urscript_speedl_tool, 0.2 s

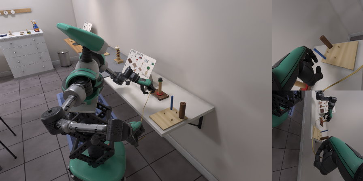R -15 583 533, 43 90 3, 2 -4 100, 0, tips 17 40 107, 19 52 108, 7 45 63, -10 43 56, -22 42 51. L 73 687 1080, 32 95 -2, -92 31 23, 5, tips 18 -32 107, 18 -61 108, 6 -43 74, -10 -40 66, -21 -39 59. Base. Camera 840, -2 52 86, 100 4 0

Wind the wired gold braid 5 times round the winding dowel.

speedl(in_tool([-0.002, -0.018, -0.009, 0.00, 0.00, 0.00]), a=5) # right
rq_move(255) # right
set_thumb([0.000, 0.000, 0.000]) # right
set_index([0.000, 0.000, 0.000]) # right
set_middle([0.000, 0.000, 0.000]) # right
set_ring([0.000, 0.000, 0.000]) # right
set_little([0.000, 0.000, 0.000]) # right
speedl(in_tool([0.000, 0.000, 0.000, 0.00, 0.00, 0.00]), a=5) # left
rq_move(241) # left
set_thumb([0.000, 0.000, 0.000]) # left
set_index([0.000, 0.000, 0.000]) # left
set_middle([0.000, 0.000, 0.000]) # left
set_ring([0.000, 0.000, 0.000]) # left
set_little([0.000, 0.000, 0.000]) # left
set_base([0.000, 0.000, 0.00])
